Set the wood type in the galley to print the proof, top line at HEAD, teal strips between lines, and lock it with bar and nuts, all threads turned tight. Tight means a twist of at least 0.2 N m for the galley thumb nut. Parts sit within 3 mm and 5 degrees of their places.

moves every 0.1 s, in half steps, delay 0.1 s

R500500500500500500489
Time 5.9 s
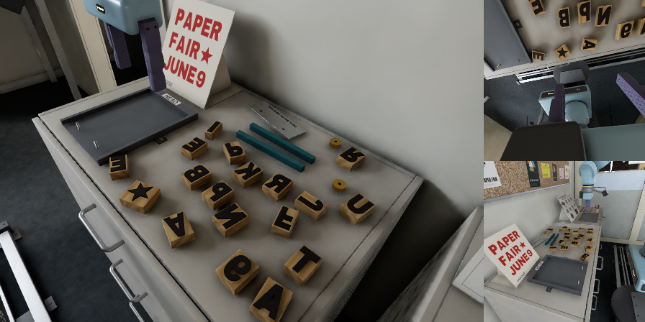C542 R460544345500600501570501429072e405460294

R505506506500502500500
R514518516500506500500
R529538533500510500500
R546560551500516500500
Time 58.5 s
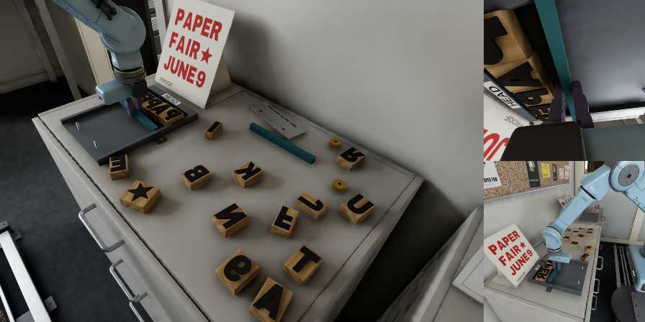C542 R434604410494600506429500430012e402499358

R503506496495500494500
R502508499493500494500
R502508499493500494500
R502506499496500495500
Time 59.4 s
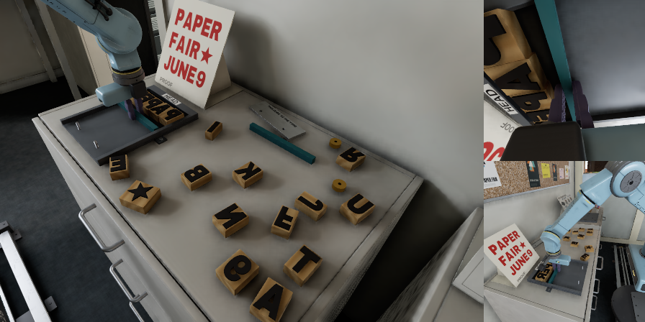C542 R434606410500600500429500430012e397502361

hold
hold
R498498501
R501492502
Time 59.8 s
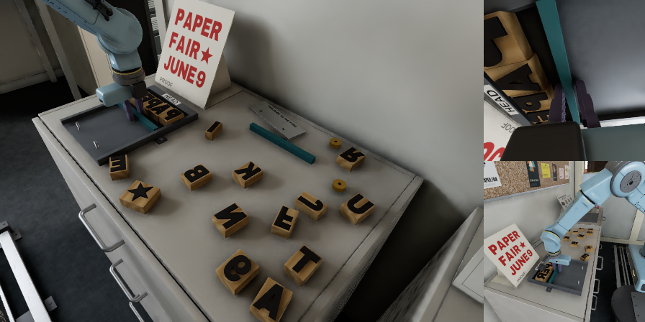C542 R434606410500600500429500430017e398502361

R501482502
R501470502
R492470493
R476480478
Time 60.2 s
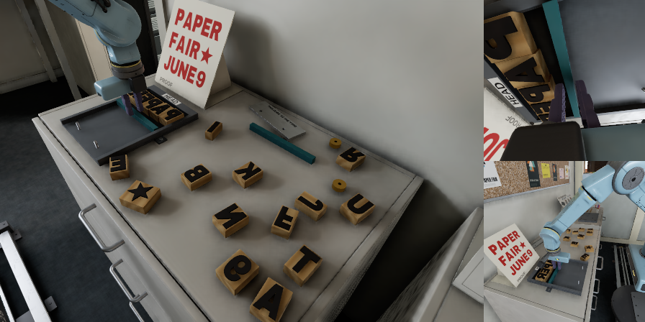C542 R434602410500600500429500430017e397500360

R469496473
R475508476
R486520484
R494526496
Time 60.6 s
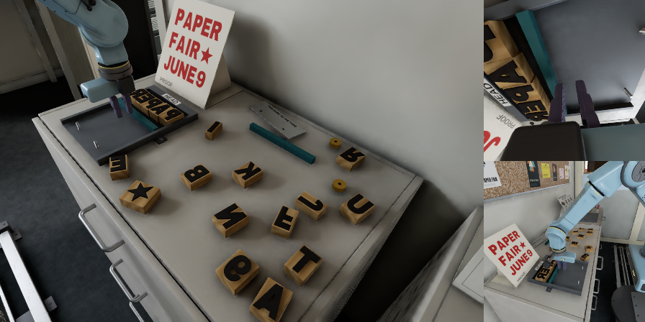C542 R429601405500600500429500430017e394495357

R503526505
R514514511
R519506517
R524502522
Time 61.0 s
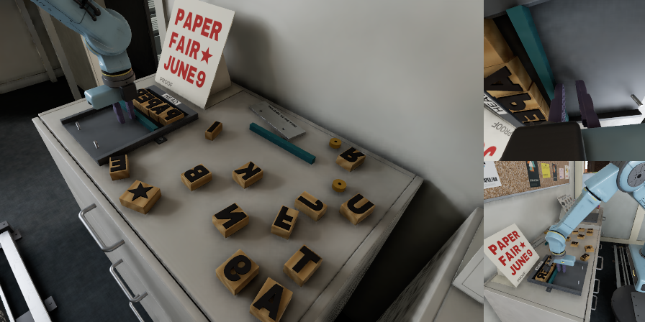C542 R430606406500600500429500430017e395498359

R525502524
R525500524
R520500519
R515500513
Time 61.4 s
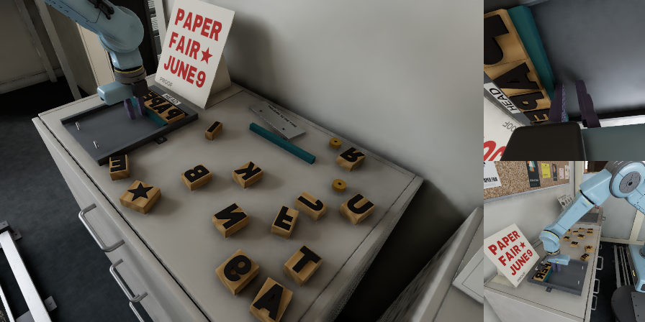C542 R435606411500600500429500430017e398502361

hold
R502500504
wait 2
R501500502
hold
R502500504
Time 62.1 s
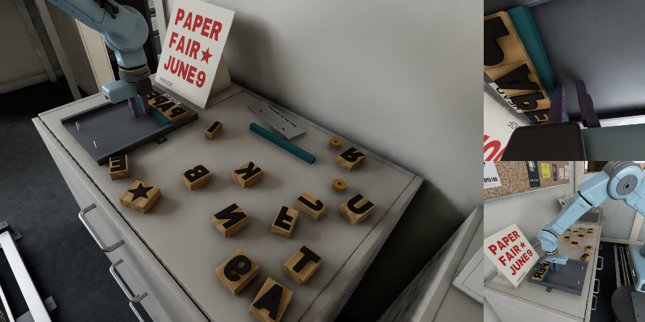C542 R437606412500600500429500430017e399504362

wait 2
R496498495
R491494491
R492484493
R496474497
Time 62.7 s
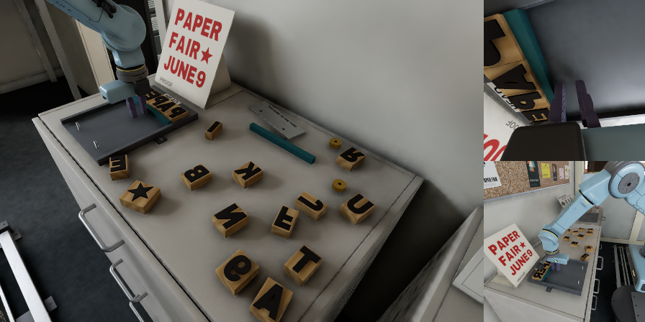C542 R436605411500600500429500430017e398503361

R499464498
R500462500
R500474500
hold
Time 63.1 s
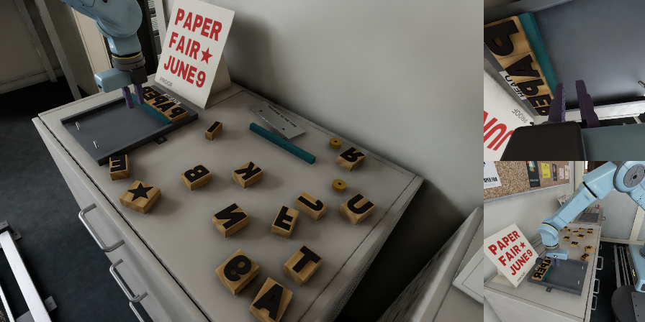C542 R435598411500600500429500430017e397498359

hold
hold
B500496500
B500485500
B500469500
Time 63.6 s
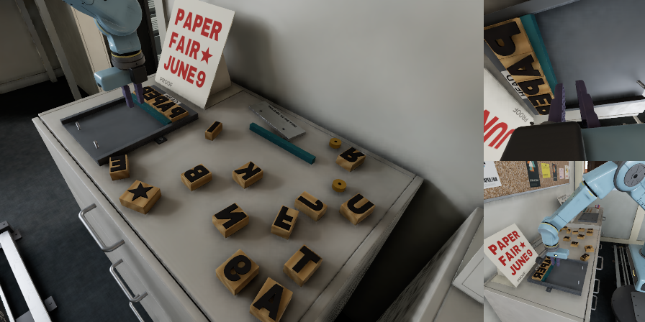C542 R436597411500600500429500430017e397498358

R502498499 B500456500
B500450500
B500452500
B500458500
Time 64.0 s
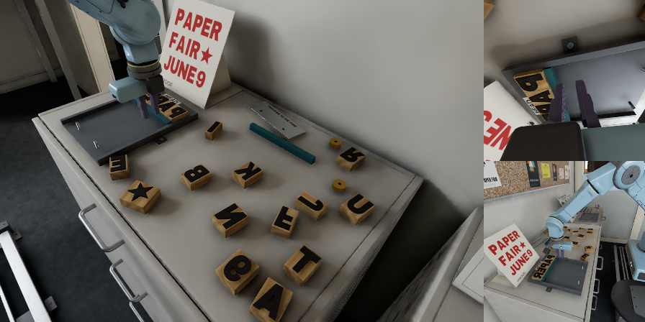C542 R449597397500600500429500430017e409498346

B500471500
B500488500
hold
hold
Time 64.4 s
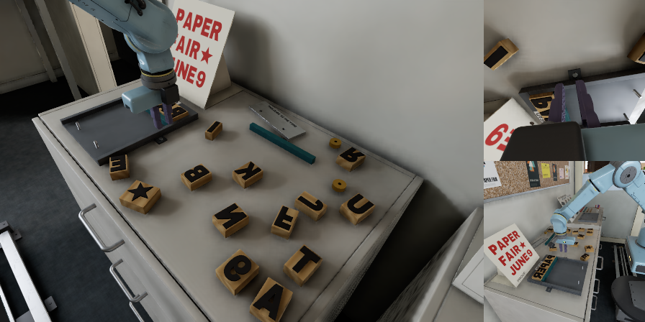C542 R457597389500600500429500430017e418498336

hold
hold
hold
R511498490500498500540
R527494478500496500540
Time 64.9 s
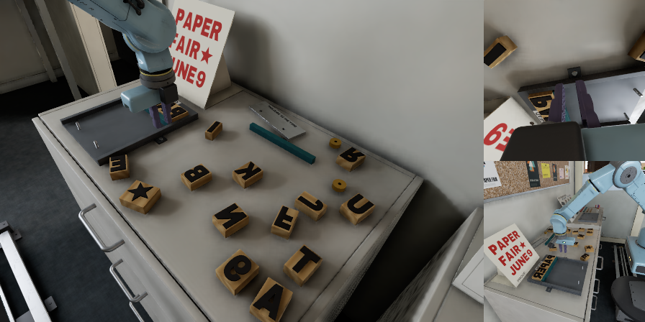C542 R456597390500600500429500430017e418498337

R553488457500492500540
R573486439500490500534
R587486428500488500500
R594486422500486500500
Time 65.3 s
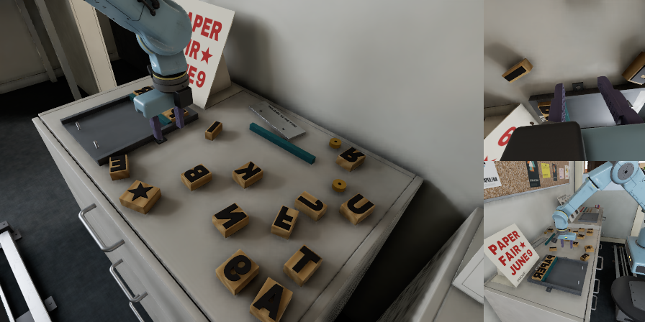C542 R467595381500600500433500426053e425494333

R597492421498486501500
R596496421498486501500
R596502421500486500500
R597504419500486500500
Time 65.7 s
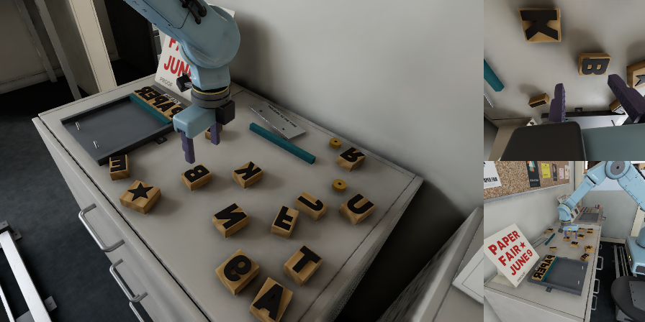C542 R488593364500600500441499419060e439491325

R597512421500486500500
R594518422500486500500
R587522428500488500500
R579524434500488500500
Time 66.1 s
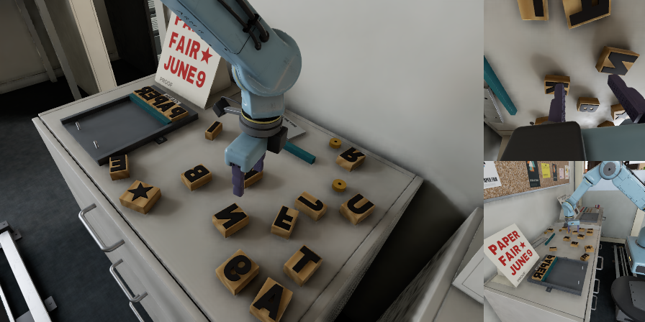C542 R506595349500600500449500414060e455492316

R557520453500492500500
R533516471500496500500
R515508489
hold
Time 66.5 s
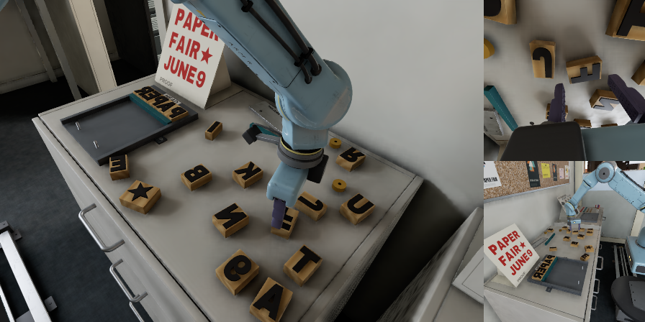C542 R522600336499600500456500410060e465496311

R500500500
hold
hold
hold
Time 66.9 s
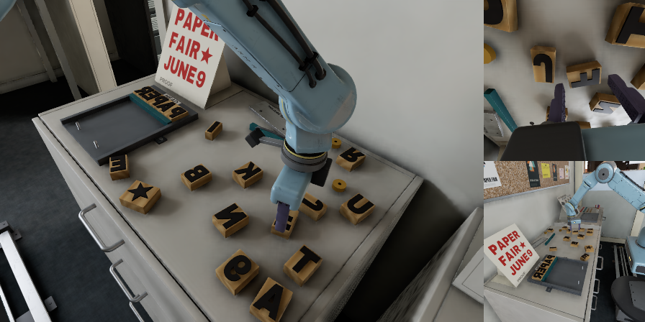C542 R522600336499600500456500410060e466496311

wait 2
R497508499
R496516495
R497526495
R499532498
R499528498
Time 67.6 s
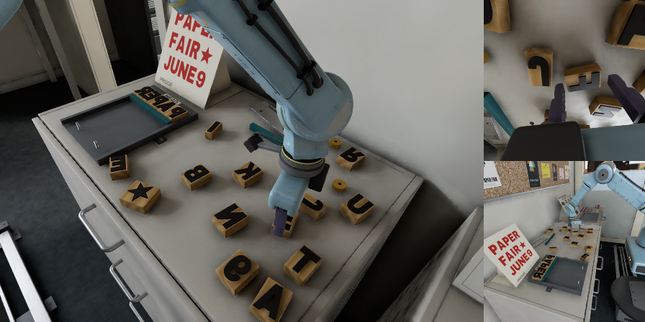C542 R522603335499600500456500410060e467498312

R498516496
hold
R499502498
hold
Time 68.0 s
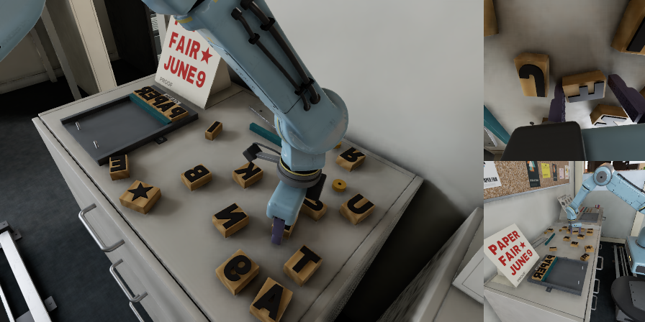C542 R522608335499600500456500410060e468500312

hold
R500500500500500500482
hold
hold
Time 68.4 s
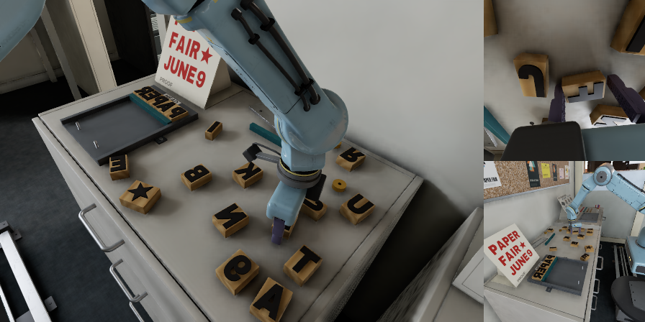C542 R521608334499600500456500410055e468500312

hold
hold
hold
R500498500500500500490
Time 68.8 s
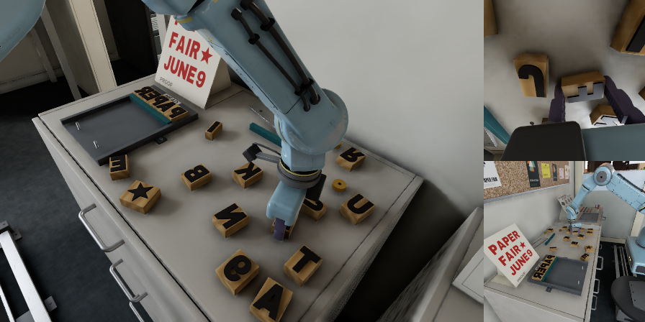C542 R521608334499600500456500410050e468500312

R500488500
R500476500
R500466500
R497460504500498500500
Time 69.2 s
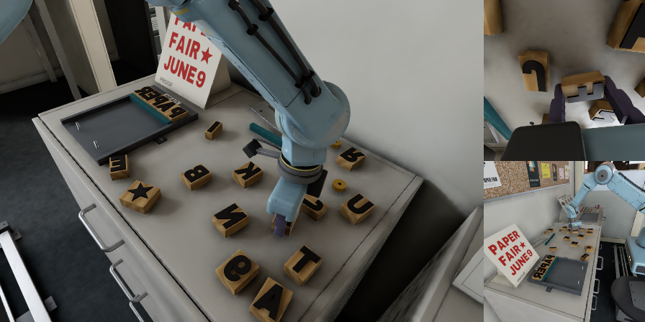C542 R521604334499600500456500410049e467498312

R482462513500484500500
R460470528500466500500
R435476544500440500500
R415478558500416500500
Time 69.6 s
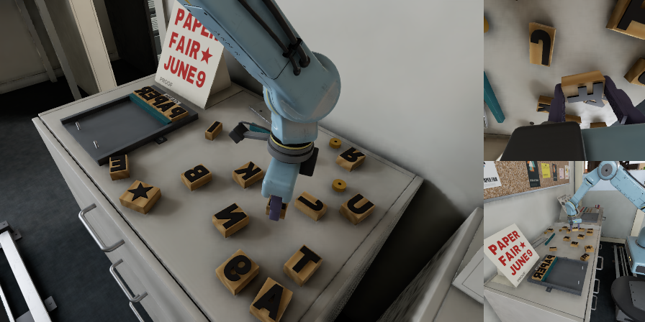C542 R517597337500600500468500405049e462493310

R406482562500404500500
R401486567500400500500
R399488568501400502500
R399492568501402502500
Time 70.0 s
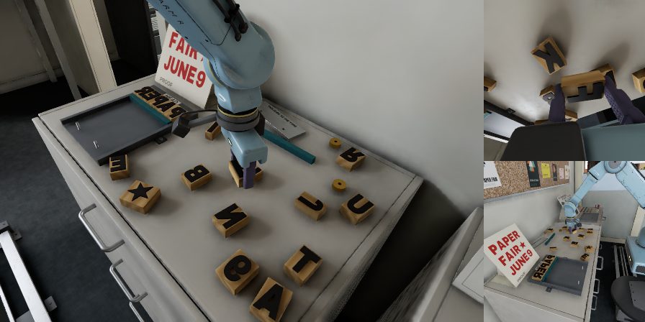C542 R497593351500600500536500407049e454486310

R397496569500400500500
R397500569500400500500
R397504569500400500500
R401508567500400500500
